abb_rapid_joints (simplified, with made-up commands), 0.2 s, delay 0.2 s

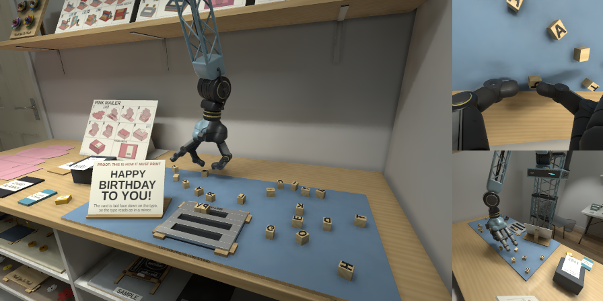R joints -10 72 -8 88 40 25 -114, 755 83 58, 1 14 -99, 10 99 14, 26, tips 0 -26 158, 30 125 156, 0 24 160, -30 125 156. Torso joints 806. Camera 16 -167 374, 92 22 -31, 23 -97 -3
MoveAbsJ [-9.6,71.6,-8.2,87.6,39.8,24.9,-114.3], v10, fine, tool0;
g_MoveTo 26.1;
Set_thumb [0.0,-25.6,158.4];
Set_index [30.3,125.0,156.5];
Set_middle [0.0,23.7,160.5];
Set_ring [-30.3,125.0,156.5];
Set_torso [806.0];

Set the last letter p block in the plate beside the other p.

MoveAbsJ [-11.6,72.7,-9.2,84.3,39.1,26.7,-111.6], v80, fine, tool0;
g_MoveTo 26.2;
Set_thumb [0.0,-25.5,158.5];
Set_index [30.3,125.1,156.4];
Set_middle [0.0,24.2,160.4];
Set_ring [-30.3,125.1,156.4];
